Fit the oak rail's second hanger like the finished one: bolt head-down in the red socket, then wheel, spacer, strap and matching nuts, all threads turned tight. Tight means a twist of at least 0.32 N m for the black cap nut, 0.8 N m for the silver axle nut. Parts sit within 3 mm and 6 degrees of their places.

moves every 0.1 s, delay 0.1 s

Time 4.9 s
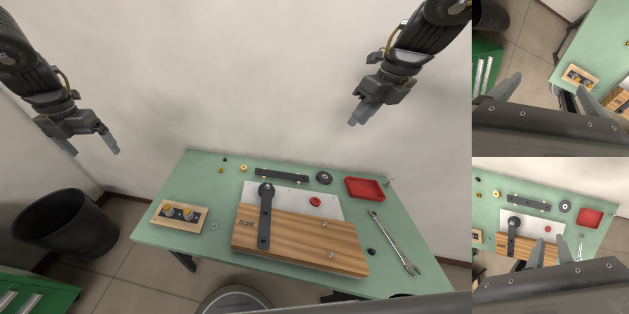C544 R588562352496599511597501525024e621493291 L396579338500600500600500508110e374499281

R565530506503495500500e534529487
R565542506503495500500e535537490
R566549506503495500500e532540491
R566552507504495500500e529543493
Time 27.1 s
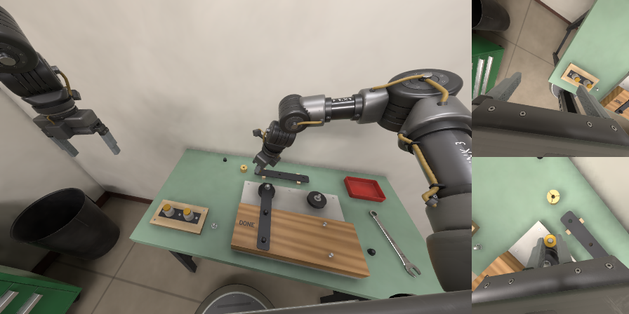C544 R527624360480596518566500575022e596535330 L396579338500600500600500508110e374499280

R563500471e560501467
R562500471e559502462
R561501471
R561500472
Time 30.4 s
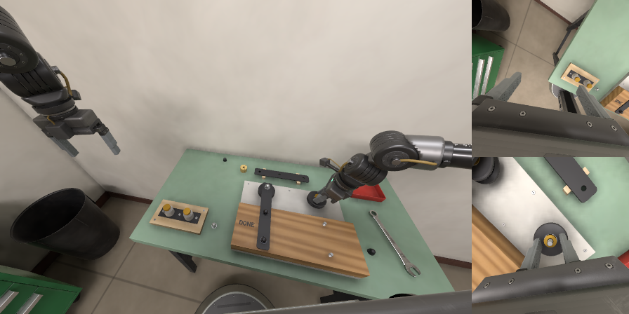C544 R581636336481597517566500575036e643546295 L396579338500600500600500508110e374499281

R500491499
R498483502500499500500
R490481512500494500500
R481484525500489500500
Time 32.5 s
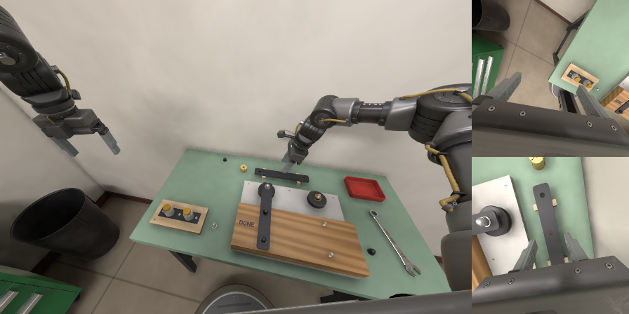C544 R554631372475597505520500598054e609540325 L396579338500600500600500508110e374499281

R500518499
R500528499
R500532500501500500500
R501527500
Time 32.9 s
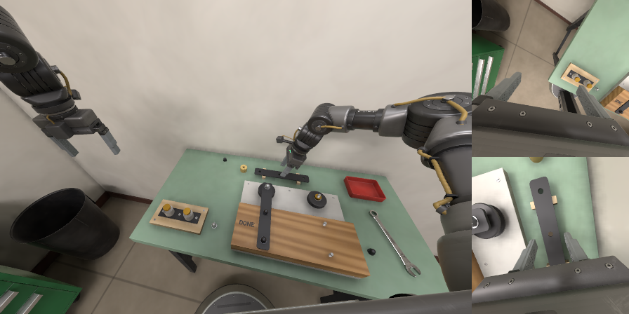C544 R554639372475597505520500598054e609544326 L396579338500600500600500508110e374499281

R500515500
R500506500
hold
hold
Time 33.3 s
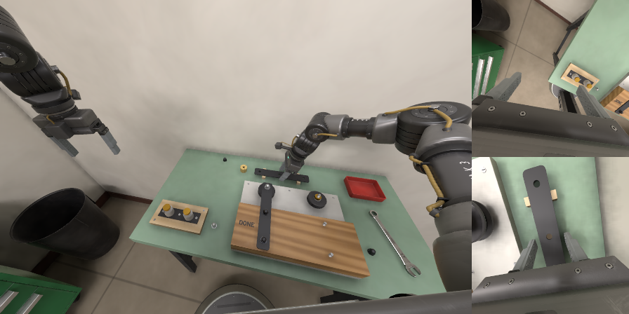C544 R554645372475597506520500598054e608549327 L396579338500600500600500508110e374499280

R500500500500500500476
hold
hold
hold
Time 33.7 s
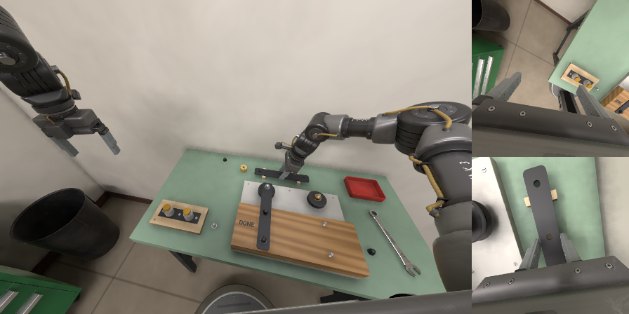C544 R554645372475597506520500598039e608550327 L396579338500600500600500508110e374499280

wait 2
R500492500
R501482499500499500500
R502466495500496500500e506476495
R504455487500490500500e510467491
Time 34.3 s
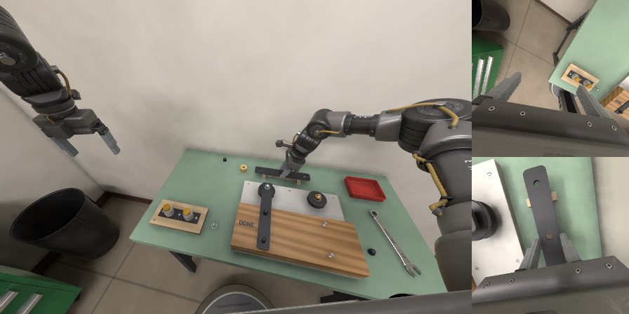C544 R554641372475597505519500598039e609548326 L396579338500600500600500508110e374499280

R510455471500477500500e518467485
R516465454500466500500e524472480
R521481444500460500500e525480479
R522492440499459500500e524486480
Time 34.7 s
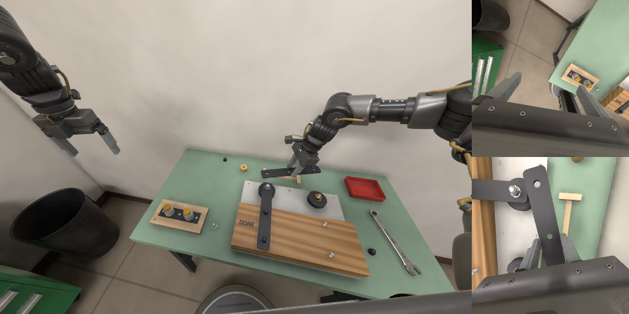C544 R559625358475597496482499598039e616535321 L397579338500600500600500508110e374499280

R522499438499458500500e521490481
R521500439499458500500e521497482
R522499438499458500500e520503483
R522499439499458500500e518500484
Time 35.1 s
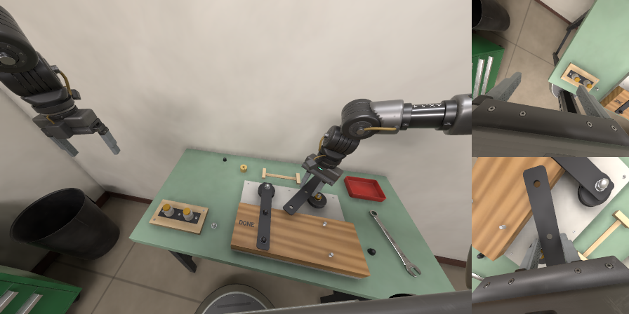C544 R567624336481597484434499576039e625531312 L396579338500600500600500508110e374499280

R519499446500461500500
R515499456499466500500
R510499472499477500500
R504500487499489500500
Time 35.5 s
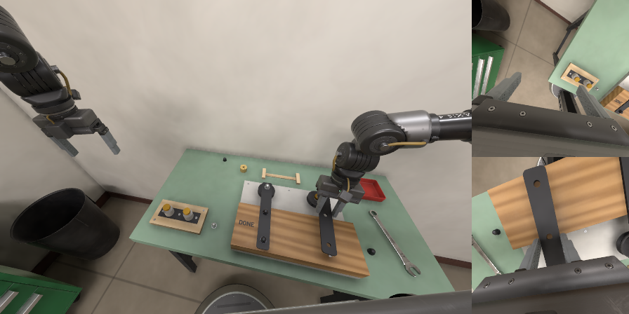C544 R576624312493597476403500525039e631531307 L396579338500600500600500508110e374499281

R501500496
R500501499
R500504500
R500507500
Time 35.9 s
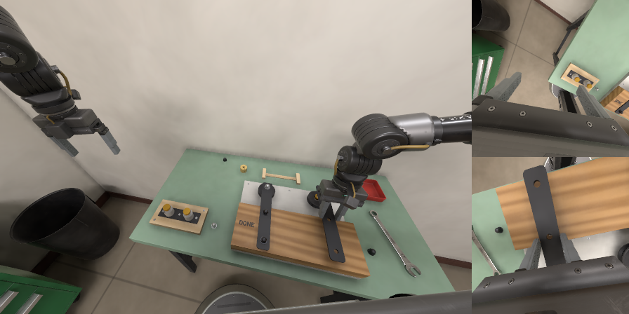C544 R576625310495597475402500520039e631531307 L396579338500600500600500508110e374499280

hold
R500501500
hold
hold
hold
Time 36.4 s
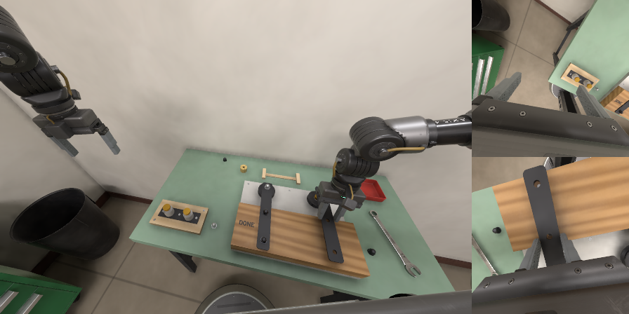C544 R577627311495597475402500520039e631533308 L396579338500600500600500508110e374499280

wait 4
R499501499
R498504498
R499507499
R499509500
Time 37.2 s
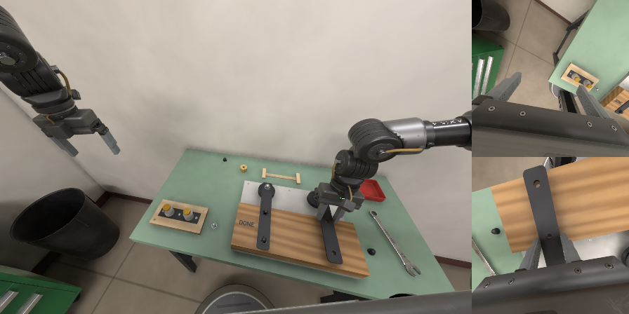C544 R576628310495597475402500520039e631533308 L396579338500600500600500508110e374499280

R499510500
R500509499
R500506500
R500502500
